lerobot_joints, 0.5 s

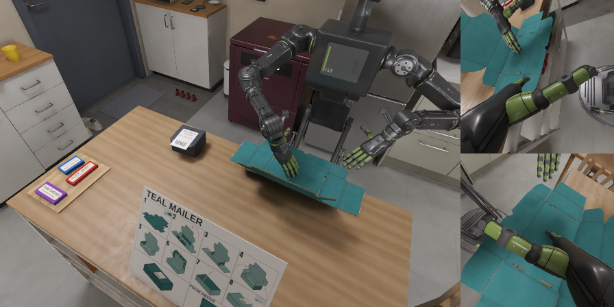R joints 70 22 -79 71 89 -84 -41, 485 -100 885, -19 -39 -90, -4 92 -39, 96, tips 123 19 41, 27 144 97, 5 154 101, -17 145 98, -38 123 85. L joints 4 67 -21 137 62 -71 4, 297 238 898, -15 15 -98, -66 72 21, 96, tips 123 -19 41, 27 -143 97, 4 -154 102, -17 -145 98, -39 -123 85. Torso joints 460. Base. Camera 1264 99 1702, -62 -33 -71, -50 87 3
{"right_j1.pos": 70.4, "right_j2.pos": 22.4, "right_j3.pos": -78.8, "right_j4.pos": 70.9, "right_j5.pos": 88.7, "right_j6.pos": -84.0, "right_j7.pos": -40.6, "right_grip.pos": 100, "right_thumb_x.pos": 123.2, "right_thumb_y.pos": 19.0, "right_thumb_z.pos": 41.2, "right_index_x.pos": 26.6, "right_index_y.pos": 144.0, "right_index_z.pos": 96.6, "right_middle_x.pos": 5.3, "right_middle_y.pos": 154.4, "right_middle_z.pos": 100.6, "right_ring_x.pos": -17.4, "right_ring_y.pos": 144.8, "right_ring_z.pos": 97.5, "right_little_x.pos": -38.3, "right_little_y.pos": 123.1, "right_little_z.pos": 84.5, "left_j1.pos": 4.1, "left_j2.pos": 67.3, "left_j3.pos": -21.0, "left_j4.pos": 137.4, "left_j5.pos": 61.7, "left_j6.pos": -71.3, "left_j7.pos": 3.6, "left_grip.pos": 100, "left_thumb_x.pos": 123.3, "left_thumb_y.pos": -18.9, "left_thumb_z.pos": 41.1, "left_index_x.pos": 27.1, "left_index_y.pos": -143.4, "left_index_z.pos": 96.9, "left_middle_x.pos": 4.2, "left_middle_y.pos": -153.5, "left_middle_z.pos": 101.9, "left_ring_x.pos": -17.5, "left_ring_y.pos": -144.9, "left_ring_z.pos": 97.7, "left_little_x.pos": -38.5, "left_little_y.pos": -123.2, "left_little_z.pos": 84.8, "t1.pos": 459.5, "forward.pos": 0.0, "left.pos": 0.0, "turn_left.pos": 0.0}

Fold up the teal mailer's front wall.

{"right_j1.pos": 69.3, "right_j2.pos": 22.2, "right_j3.pos": -79.1, "right_j4.pos": 69.4, "right_j5.pos": 87.9, "right_j6.pos": -82.9, "right_j7.pos": -41.9, "right_grip.pos": 100, "right_thumb_x.pos": 123.2, "right_thumb_y.pos": 19.0, "right_thumb_z.pos": 41.2, "right_index_x.pos": 26.5, "right_index_y.pos": 144.0, "right_index_z.pos": 96.6, "right_middle_x.pos": -1.1, "right_middle_y.pos": 145.4, "right_middle_z.pos": 110.0, "right_ring_x.pos": -18.9, "right_ring_y.pos": 143.7, "right_ring_z.pos": 99.4, "right_little_x.pos": -38.3, "right_little_y.pos": 123.0, "right_little_z.pos": 84.6, "left_j1.pos": -22.9, "left_j2.pos": 58.4, "left_j3.pos": -22.3, "left_j4.pos": 143.2, "left_j5.pos": 31.3, "left_j6.pos": -52.1, "left_j7.pos": 7.0, "left_grip.pos": 100, "left_thumb_x.pos": 123.8, "left_thumb_y.pos": -18.9, "left_thumb_z.pos": 41.2, "left_index_x.pos": 27.4, "left_index_y.pos": -144.1, "left_index_z.pos": 96.3, "left_middle_x.pos": 4.3, "left_middle_y.pos": -152.9, "left_middle_z.pos": 102.3, "left_ring_x.pos": -18.1, "left_ring_y.pos": -144.2, "left_ring_z.pos": 97.6, "left_little_x.pos": -38.0, "left_little_y.pos": -124.1, "left_little_z.pos": 84.8, "t1.pos": 459.5, "forward.pos": 0.0, "left.pos": -0.1, "turn_left.pos": 0.0}
